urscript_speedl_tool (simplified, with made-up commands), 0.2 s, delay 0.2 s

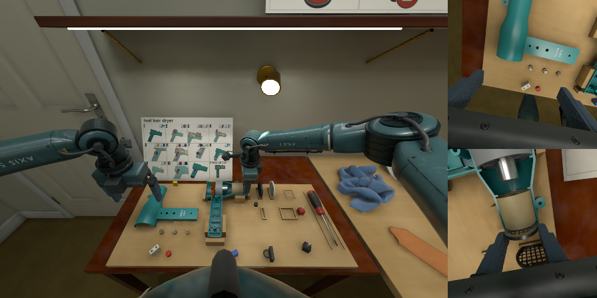R 89 480 384, 0 100 0, 1 0 100, 46. L -249 375 256, 1 100 1, 100 -1 0, 110. Base. Head 0 38. Camera 1290, 0 61 79, 100 0 0

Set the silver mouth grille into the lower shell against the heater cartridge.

right: speedl(in_tool([-0.001, 0.000, 0.029, 0.00, 0.00, 0.00]), a=5)
right: rq_move(170)
left: speedl(in_tool([0.000, 0.000, 0.000, 0.00, 0.00, 0.00]), a=5)
left: rq_move(0)
set_base([0.000, 0.000, 0.00])
set_head([0.00, 0.00])
